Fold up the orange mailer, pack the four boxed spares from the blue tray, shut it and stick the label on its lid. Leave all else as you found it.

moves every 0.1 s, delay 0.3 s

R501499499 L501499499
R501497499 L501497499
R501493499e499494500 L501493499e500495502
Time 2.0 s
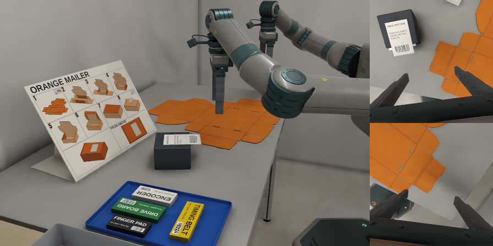C522 R589587637500600500501500600128e649558685 L524588512500600500500500600128e559556443

R501486499e499487500 L501487499e500488501
R501479499e499480500 L501479499e500481501
R501472499e498475500 L501473499e500475502
R501467499e496472499 L501467499e500471503
R501469499e497473499 L501469499e499471502
R501469499e498472500 L501469499e500471502
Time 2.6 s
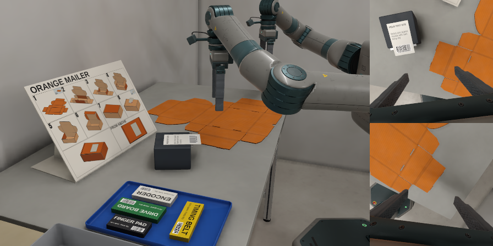C522 R589584637500600500501500600128e648555685 L523585512500600500501500600128e559553443

R501469499e498471500 L502470499e500471502
R501470499e499472500 L501471499e500473502
R501472499e498474500 L502473499e500475502
R501474499e499475500 L501475499e500476502
R501475499e498476500 L501475499e500476502
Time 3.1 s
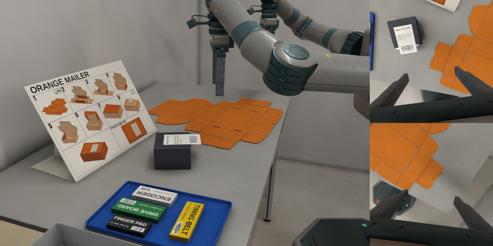C522 R589573637500600500501500600128e648543684 L523574512500600500501500600128e559541443

R501475499e499476500 L501475499e500476502
R501477499e499478500 L501476499e500478501
R501477499e499478500 L501477499e500478501
R501477499e499478500 L501477499e499479501
R501473499e498474500 L501474499e500475502
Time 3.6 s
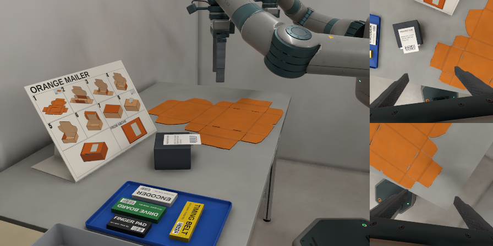C522 R589561637500600500501500600128e648533684 L523562512500600500501500600128e559531443

R501473499e499473500 L502473499e500475502
R501474498e499475500 L502474499e500475502
R502476498e499478500 L502477499e500478502
R501479499e499480500 L501479499e500480501
R501478499e499479500 L501479499e499480501
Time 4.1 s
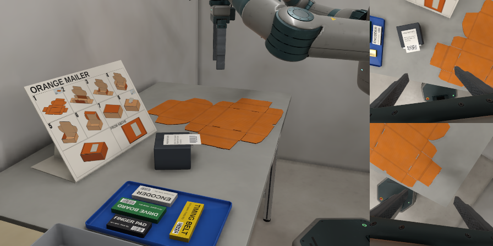C522 R589553637500600500501500600128e648523684 L523554512500600500501500600128e559521443

R501480499e501477500 L501480499e499480500
R501484499e501481500 L501484499e499484501
Le500491500
hold
hold
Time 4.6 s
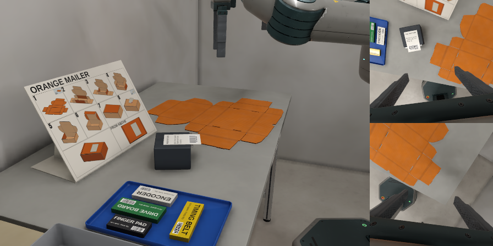C522 R589543637500600500501500600128e648514684 L524544512500600500501500600128e559512443

hold
R502498498 B499501496
R502498498 B497504485
B495508471
B493512457
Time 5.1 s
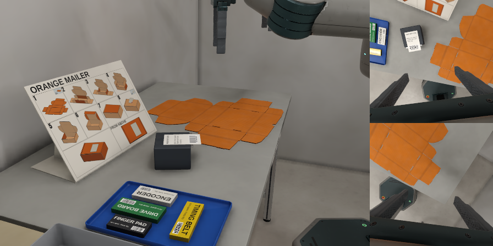C522 R589541638500600500501500600128e649512685 L523542512500600500500500600128e559510443

B491516445
B489518436
B488520429
B487521425
B488521425
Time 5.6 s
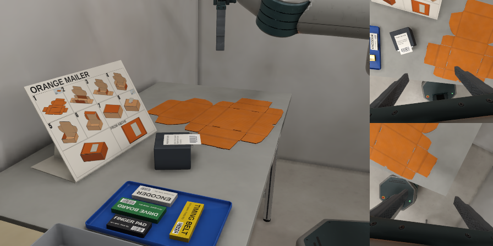C522 R604541642500600500510500599128e671511683 L526542523500600500510500599128e554510453

B488520428
B489519434
B490516443
B493512455
B495508469
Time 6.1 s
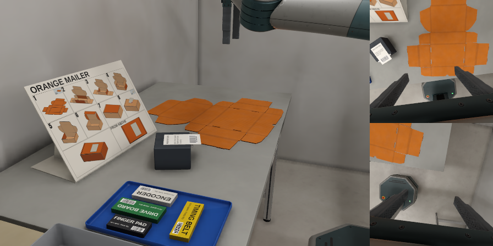C522 R644541647500600500536500593128e720511669 L538542553500600500536500593128e546510479

B497505483
hold
hold
hold
hold
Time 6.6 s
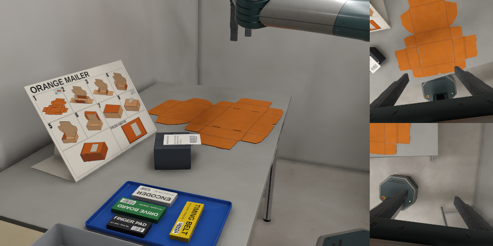C522 R670541645500600500551500586128e745512655 L550542570500600500551500586128e545510493

R497498494498501501500 L500501495
R477496473489506506500 L495512482e492498478
R454493449478511511500 L488526467500499500479e486494458
R439486430469516513500 L483536454500498500500e483489441
R435477421464519511500 L481540448500498500475e485488437
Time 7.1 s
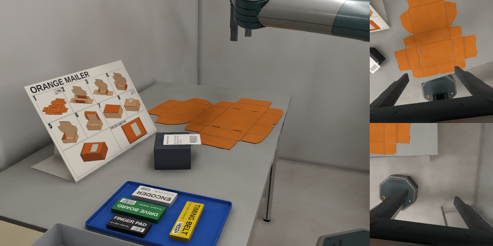C522 R671541645500600500552500586128e745511655 L550542570500600500551500586128e545510493

R438468421461521508500 L482541447500498499500e487499438
R442460424459522505500 L483541447500498499479e490510444
R445452429457523501500 L484541447500498499500
R447446434456523498500 L483542448500498500478
R448438440455523494500e474498506 L482541448500498500500
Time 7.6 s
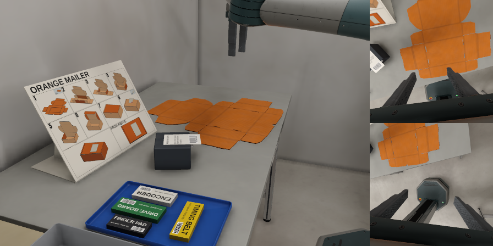C522 R649535620483592464565538566128e736509658 L544555554499600500550500587086e540506471

R448433446454523490500e473495505 L482542448500498500479
R448430455452523486500 L482542447
R447428463451523483500 L484539450500498500479
R445427474449523480500 L488527463
R443427484449522477500
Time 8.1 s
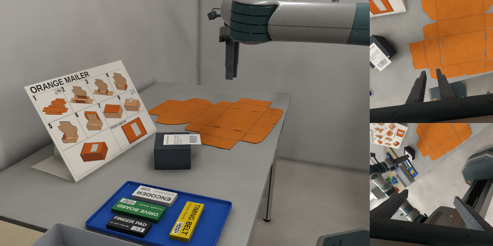C522 R628514594468559426581558511128e726508661 L536572534500600500547500588021e537515449

R441430496448521474500e471497502 L499505492
R438435506447520472500e472497502
R435443516446519470500e472496501
R432452523445519468500e471496500
R430463531444518466500e473496500
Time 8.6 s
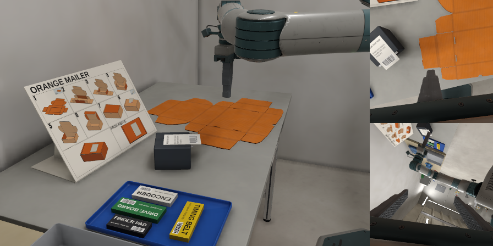C522 R605486583452514413587519455128e714507662 L532583520500600500546500589000e539522436

R429475537444518465500
R430488543444517464500
R434500544447516466500
R453505533462512475500
R474504518479508486500
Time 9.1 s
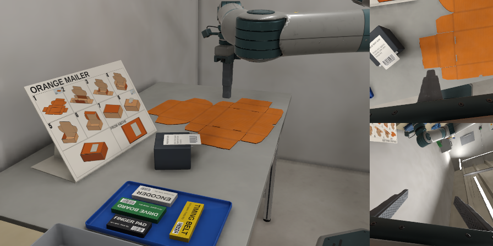C522 R578467592430481431565442450128e704504662 L532583520500600500546500589000e539522435

hold
hold
R501499500
L500499500
hold
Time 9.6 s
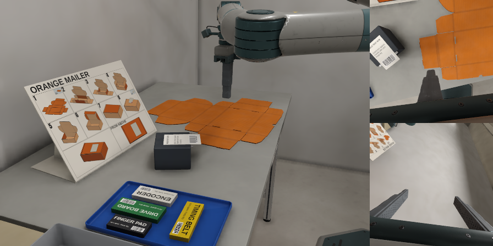C522 R560468604414478453534408480128e697502661 L532583520500600500546500589000e539522435

hold
R502498499
hold
hold
L501499499
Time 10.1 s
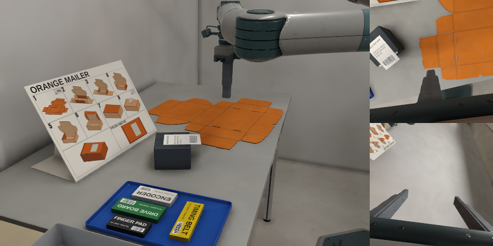C522 R560468604414478454534408480128e697502661 L532583520500600500546500589000e539522436

hold
hold
R482510513483505488500
R464524527466510477500
R452541537453515467500
R452554539449518464500
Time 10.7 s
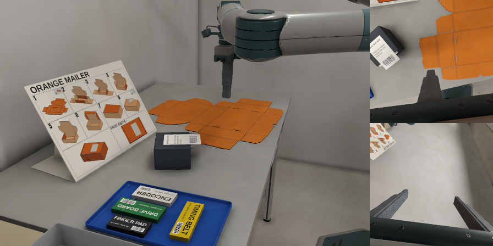C522 R560467604414478455534408480128e697502661 L532583520500600500546500589000e539522436

R459566535450520463500
R468574530451522463500
R479581524454523463500
R488584518456524463500
R498586511459525464500
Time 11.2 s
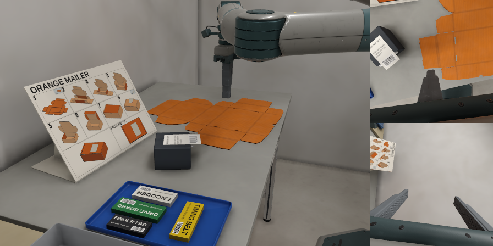C522 R542486619402500482492408539128e689498659 L532583520500600500546500589000e539522436

R507586505462526464500
R518583498466526464500e472496491
R526580494469527464500e472494490
R535574490472527465500e473492489
R541568486475527465500
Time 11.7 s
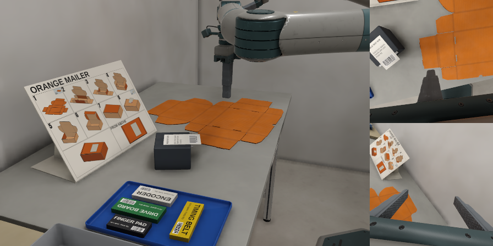C522 R538520625411545501479457588128e678497657 L532583520500600500546500589000e539522436

R547561482478527465500
R552555480481526464500
R557547478484526464500
R561539477487525464500e474494487
R564531476490525464500e475491486
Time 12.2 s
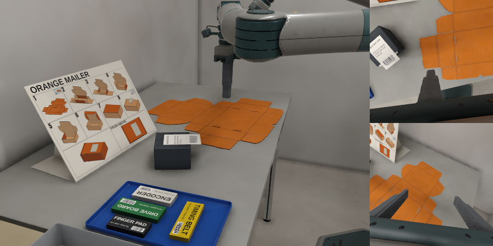C522 R553550620445583505506498600128e669495653 L532583520500600500546500589000e539522435

R563523477493523466500
R546513483496516475500
R526505490498509485500
hold
R504500499
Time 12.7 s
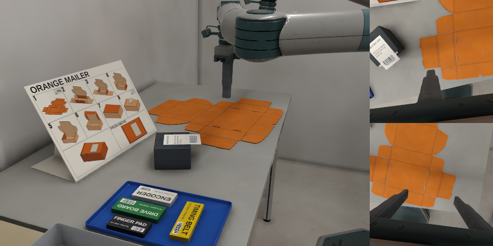C522 R577564612491600501541503591128e660492649 L532583520500600500546500589000e539522435

hold
hold
hold
hold
L502498500
hold
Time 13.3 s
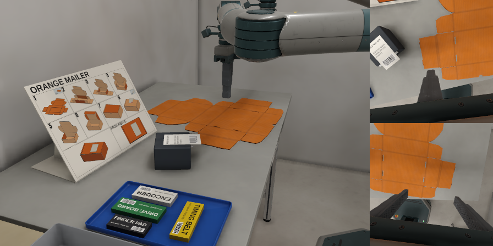C522 R581565610500600500546500589128e658492647 L532583520500600500546500589000e539522435

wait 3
R490515490 L486510510
R480531480500500500496 L472522520
R471545471 L460532529
R467550469500500500497 L455536532
R467550468e458528477 L454537533e499516544
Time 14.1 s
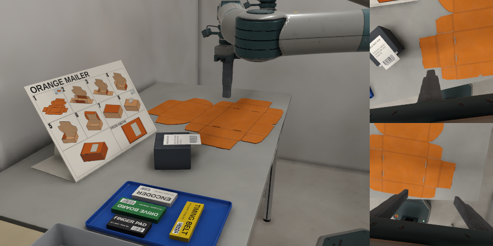C522 R581566610500600500546500589128e657492647 L531583521500600500546500589000e539522436

R469549468500500501497e459528475 L456536532
R469549468e459529472 L458538532
R469550468500500501496 L460541529
R470552470 L467549524
R472554473500500501496 L476552517
